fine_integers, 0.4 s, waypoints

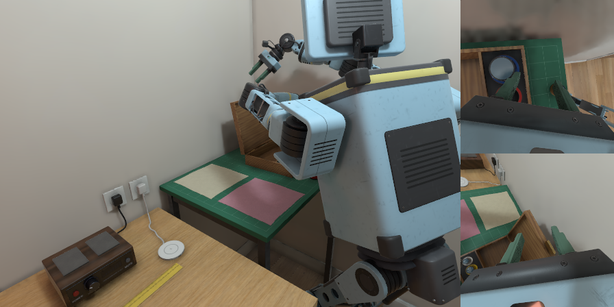R 654 85 1281, 32 67 -67, 86 9 50, 56. L 457 -152 947, 0 -47 -88, -99 -13 7, 68. Base. Camera -519 671 1411, 87 -32 -37, -37 -93 -6
65351,8503,128055,-16300,-22089,-11934,5600,45667,-15181,94734,20753,-17809,4501,6755,0,0,0

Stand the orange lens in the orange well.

65347,8506,128063,-16302,-22090,-11936,5600,42966,-15068,94334,22622,-17606,3204,6756,2,1,0
